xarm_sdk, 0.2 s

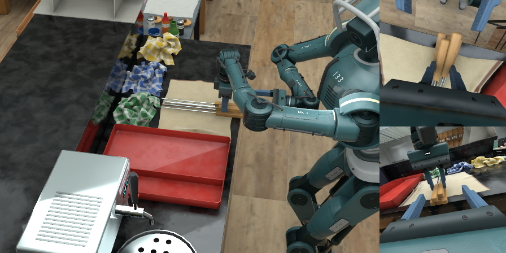R 383 -60 51, 100 1 -3, 1 -100 1, 91. L 480 -40 36, 2 0 -100, 0 100 0, 34. Base. Camera 372 1545 1359, 11 -73 -67, -99 -16 1
right.set_servo_cartesian([383.1, -60.3, 51.0, 169.7, -88.2, 10.7])
right.set_gripper_position(700)
left.set_servo_cartesian([480.0, -40.0, 35.9, 179.7, 1.0, 180.0])
left.set_gripper_position(264)
base.move(0.0, 0.0, 0.0)

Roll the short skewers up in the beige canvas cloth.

right.set_servo_cartesian([381.1, -26.9, 49.2, 176.5, -86.1, 3.8])
right.set_gripper_position(596)
left.set_servo_cartesian([479.8, -40.2, 36.2, 179.8, 1.0, 180.0])
left.set_gripper_position(232)
base.move(0.0, -0.1, 0.0)
